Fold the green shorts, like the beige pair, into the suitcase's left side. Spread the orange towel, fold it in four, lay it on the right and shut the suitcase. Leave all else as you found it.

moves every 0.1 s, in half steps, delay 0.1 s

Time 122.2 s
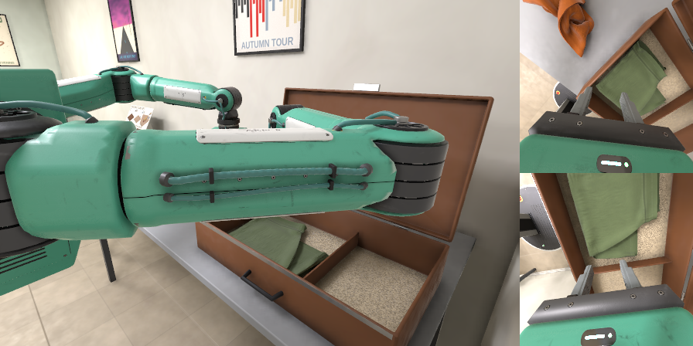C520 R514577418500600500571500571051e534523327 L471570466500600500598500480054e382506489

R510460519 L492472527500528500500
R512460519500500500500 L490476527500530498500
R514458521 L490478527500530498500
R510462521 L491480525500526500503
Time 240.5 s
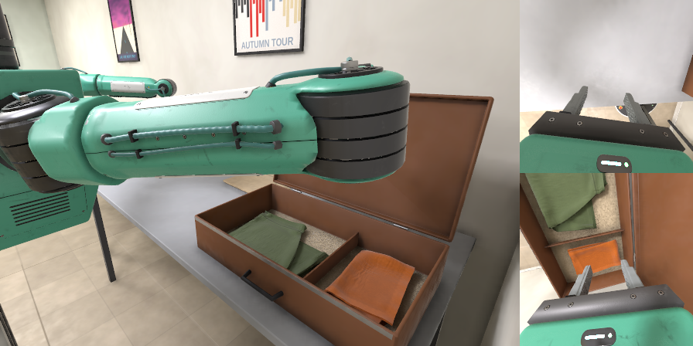C520 R553553412514598514569481569055e517508317 L403567538500600500551500414070e311507529

R462448514505500495500
R462450514505500495500
R464450515505500495500
R466456515505500495500
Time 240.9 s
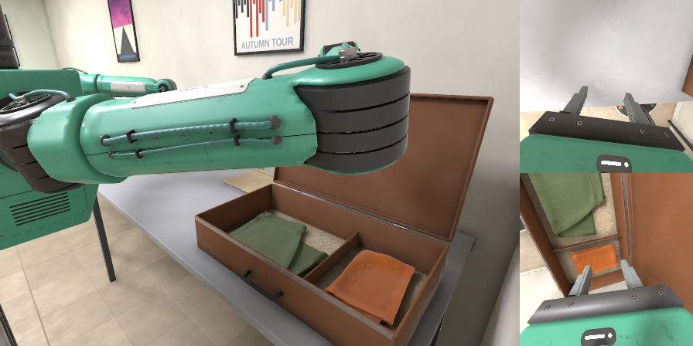C520 R546543415517597517569476569055e517506317 L404567538500600500551500414070e311507529

R478474510
R491490502
hold
hold
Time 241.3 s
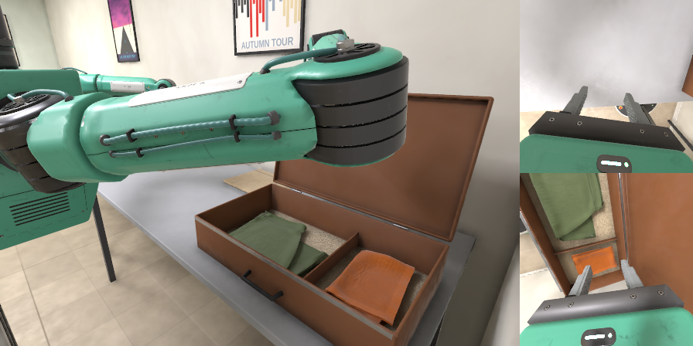C520 R542539417519596519568474568055e517504317 L403567538500600500551500414070e311507529

hold
R500482502
R502462509500500498503
R505442515e501472523
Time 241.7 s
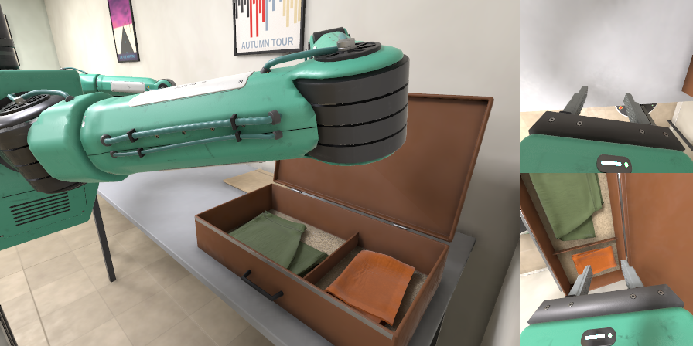C520 R543537418519596519568474568056e517503318 L404567538500600500551500414070e311507529

R508430520502500498500
R513422525503500497500
R516420530503500497503
R519426535503500497500
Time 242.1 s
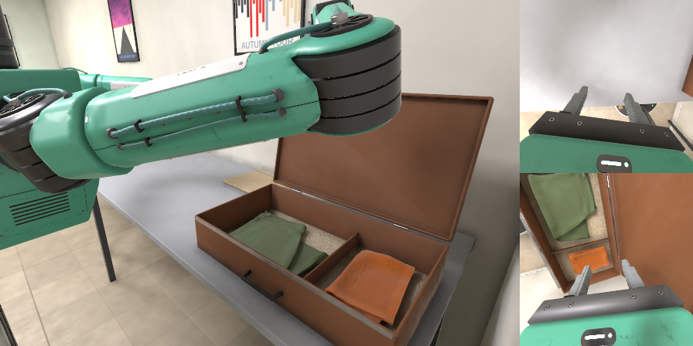C520 R546520424521596520568471568061e517496326 L403567538500600500551500414070e311507529

R522432539503500497500
R524444542503500497500
R526458542503500497504
R528472543505500497500
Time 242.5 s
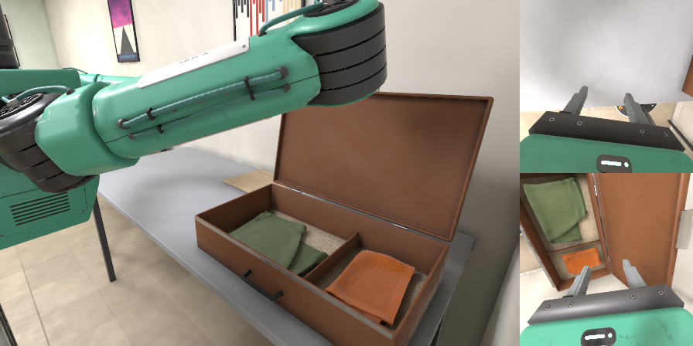C520 R551509432522595522567469567065e517491334 L403567538500600500551500414070e311507529

R531480545505500495500
R536486551e495486560
R539488555503500495505e494484568
R542490562505500495500e492488574
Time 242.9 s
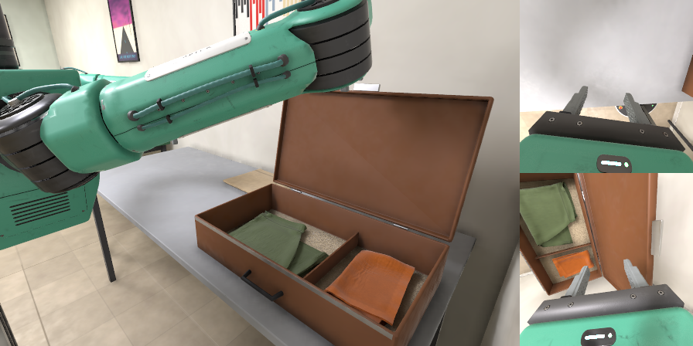C520 R559504444525594525566465566070e516487349 L403567538500600500551500414070e311507529

R544492563505500495500
R543494558
R539496549503500497500
R529496539503500497500
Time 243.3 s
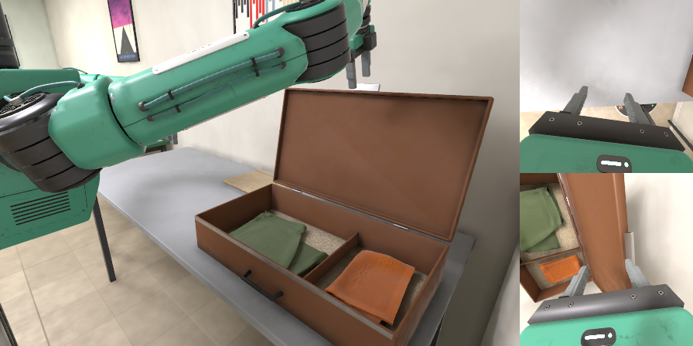C520 R568503456526593527566463566070e515485361 L403567538500600500551500414070e311507529

R519498527503500497503
R510498510
R504498501
hold
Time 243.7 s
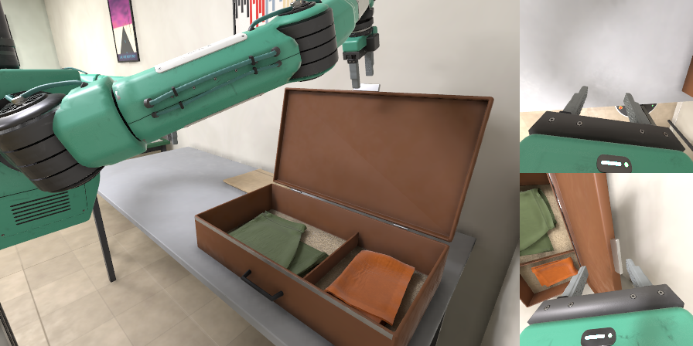C520 R572503461528592528565461565073e512485370 L403567538501600500551500414070e311507529

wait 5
R499498496
hold
hold
hold
R500508498
R503520503
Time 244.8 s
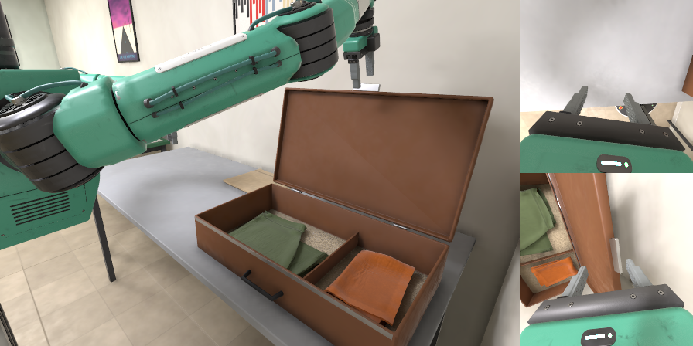C520 R572503461528592528565461565073e513486370 L403567538500600500551500414070e311507529

R510534508
R516546514
R515552515
R513548515
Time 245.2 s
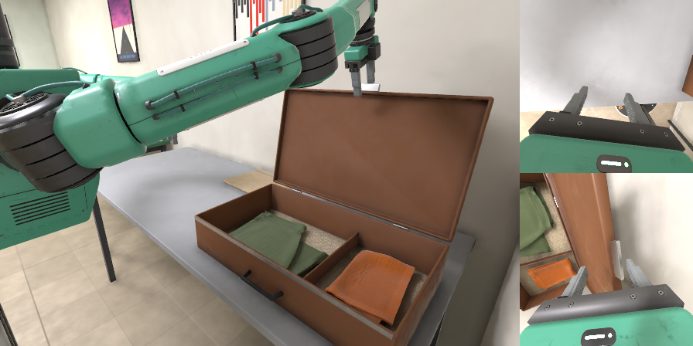C520 R575512464528592528565461565073e513490373 L403567538500600500551500414070e311507529

R510536510
R505524503500500500497
R499510496500500500497
R492498490
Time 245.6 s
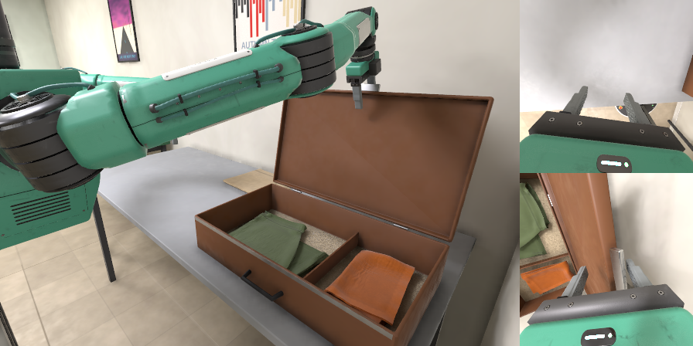C520 R577519466528592528565461565072e514493374 L403567538500600500551500414070e311507529

R487492485
R483490482
R480490479
R478490477502500498496
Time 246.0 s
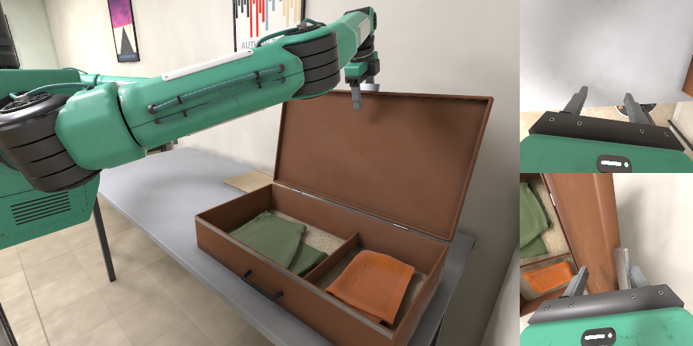C520 R575518463528592528565461565070e515492369 L403567538500600500551500414070e311507529

R477490475
R475490472
R472488469
R468490469500500500495
